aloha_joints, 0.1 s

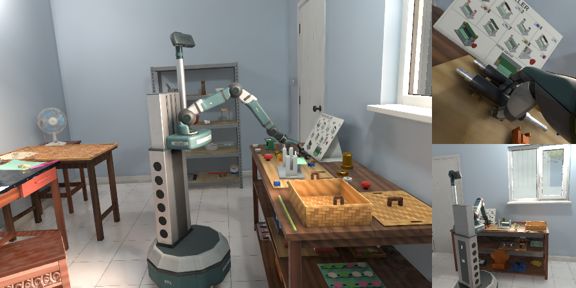R joints -29 58 87 -14 10, 661 356 34, 14 20 -97, 91 35 21, 46, tips 15 16 124, 24 77 125, 6 77 125. Torso joints 608. Base. Camera 1027 -1706 543, -41 89 -20, 91 40 -5
[-0.505, 1.012, 1.521, -0.252, 0.170, 0.48, 0.015, 0.016, 0.124, 0.024, 0.077, 0.125, 0.006, 0.077, 0.125, 0.608, 0.000, 0.000, 0.000]

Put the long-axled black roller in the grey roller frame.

[-0.505, 1.012, 1.521, -0.253, 0.170, 0.38, 0.015, 0.021, 0.124, 0.024, 0.072, 0.125, 0.006, 0.072, 0.125, 0.608, 0.000, 0.000, 0.000]
